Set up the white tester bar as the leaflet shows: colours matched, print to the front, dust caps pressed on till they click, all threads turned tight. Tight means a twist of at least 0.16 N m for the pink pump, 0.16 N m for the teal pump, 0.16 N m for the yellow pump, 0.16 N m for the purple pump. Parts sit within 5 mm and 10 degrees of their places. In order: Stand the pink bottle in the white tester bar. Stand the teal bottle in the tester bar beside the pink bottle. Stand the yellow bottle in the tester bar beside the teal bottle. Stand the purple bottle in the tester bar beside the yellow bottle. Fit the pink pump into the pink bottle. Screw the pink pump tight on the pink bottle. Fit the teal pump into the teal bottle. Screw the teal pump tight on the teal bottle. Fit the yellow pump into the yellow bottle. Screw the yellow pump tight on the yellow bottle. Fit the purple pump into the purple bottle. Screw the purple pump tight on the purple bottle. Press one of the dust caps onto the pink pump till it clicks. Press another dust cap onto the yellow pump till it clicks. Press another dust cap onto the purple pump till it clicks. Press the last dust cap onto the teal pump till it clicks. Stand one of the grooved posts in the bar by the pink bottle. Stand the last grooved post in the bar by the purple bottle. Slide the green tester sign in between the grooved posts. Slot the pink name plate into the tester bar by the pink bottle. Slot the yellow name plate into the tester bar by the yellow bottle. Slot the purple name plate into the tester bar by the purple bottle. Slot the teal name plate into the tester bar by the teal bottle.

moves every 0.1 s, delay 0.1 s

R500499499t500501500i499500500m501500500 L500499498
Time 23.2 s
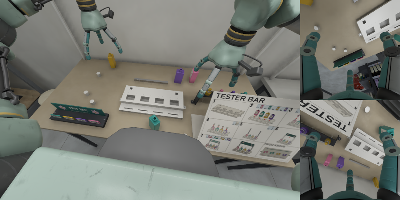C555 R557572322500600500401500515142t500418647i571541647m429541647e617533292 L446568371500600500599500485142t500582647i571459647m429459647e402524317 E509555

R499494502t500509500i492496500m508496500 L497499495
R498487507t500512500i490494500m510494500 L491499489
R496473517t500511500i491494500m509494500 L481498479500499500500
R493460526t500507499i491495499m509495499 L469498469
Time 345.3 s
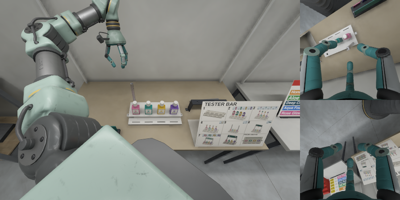C550 R639574221500600500454500589044t500470647i526515646m474516647e627544158 L461574375502594467400501496060t500528647i537478647m463479647e413535343 E538550

L494487477514519499500
L492493472515519498500
L491500471514518497500
L492505474511515496500
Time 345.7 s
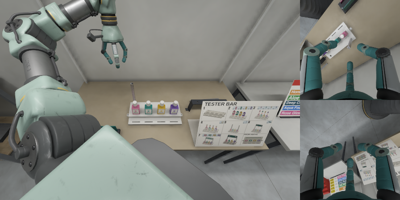C550 R639574221500600500454500589044t500470647i526515646m474516647e627544158 L459569368497599486402500521060t500528647i537478647m463479647e406533338 E538550

L495511483508512497500
L498514492506509497500
L499511498
hold
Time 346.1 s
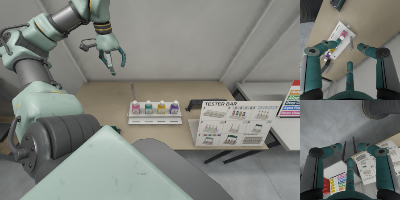C550 R639574222500600500454500589044t500470647i526515646m474516647e628544159 L457573362499600499407500537060t500528647i537478647m463479647e399540334 E538550

hold
hold
hold
hold
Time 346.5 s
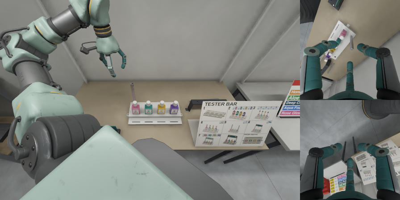C550 R639574222500600500454500589044t500470647i526515646m474516647e627544158 L457574362500600500408500539060t500528647i537478647m463479647e398541333 E538550

hold
L499499499
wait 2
B501498503
B505492511
B511483524
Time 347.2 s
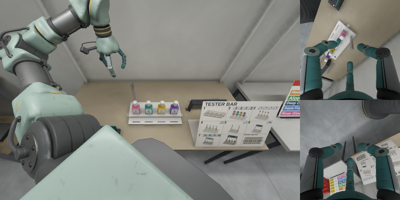C550 R639574222500600500454500589044t500470647i526515646m474516647e627544158 L457574362500600500408500538060t500528647i537478647m463479647e399541333 E538550

B517474537
B522466549
B527459559
B531453568
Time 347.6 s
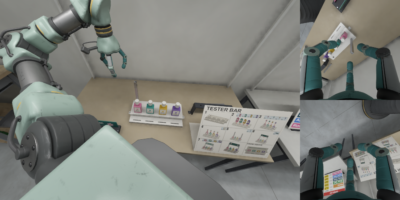C550 R640574222500600500454500589044t500470647i526515646m474516647e625544156 L458574362500600500408500539060t500528647i537478647m463479647e400540336 E538550

L500499499 B534450574
B536448577
B537447578
B537447578
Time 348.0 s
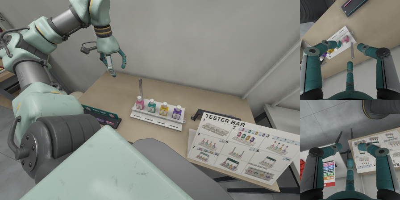C550 R639574222500600500454500589044t500470647i526515646m474516647e622544156 L457574362500600500408500538060t500528647i537478647m463479647e398541337 E538550

B535450575
B532453569
B528458561
B523465551
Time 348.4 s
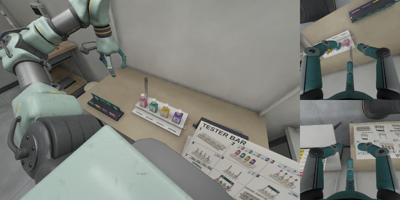C550 R639574222499600500454500589044t500470647i526515646m474516647e622544157 L457574362500600500408500538060t500528647i537478647m463479647e397541336 E538550

B518473540
B512481528
B506490515
hold
